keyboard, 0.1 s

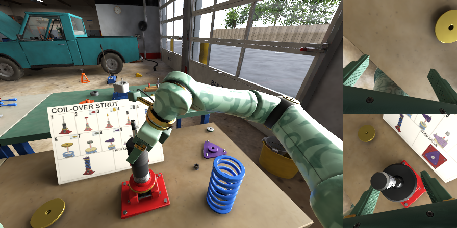R -95 289 309, -51 85 13, 22 -1 98, 76. L -394 376 83, 0 100 0, 60 0 80, 110. Base. Head -33 30. Camera 514, 0 50 87, 100 0 0

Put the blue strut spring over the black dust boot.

R> d3 r4
